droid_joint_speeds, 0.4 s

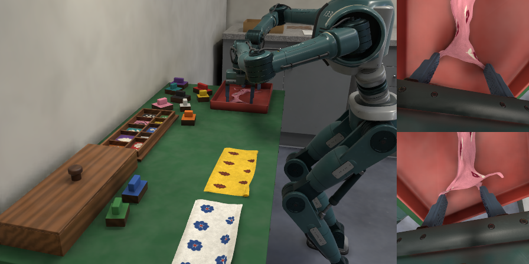R joints 90 36 -103 114 -96 78 2, 390 -112 29, 0 0 -100, 97 -23 0, 61. L joints 73 30 -85 106 75 -91 -8, 413 78 19, 1 -1 -100, -99 -12 -1, 82. Torso joints 312. Base. Camera 218 1477 490, 23 -89 -40, -97 -25 0

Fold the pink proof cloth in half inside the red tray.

[-0.02, -0.02, -0.01, -0.01, -0.01, -0.01, 0.08, 0.49, 0.00, 0.00, 0.00, 0.00, 0.00, 0.00, 0.00, 0.25, 0.000, 0.000, 0.000, 0.000]
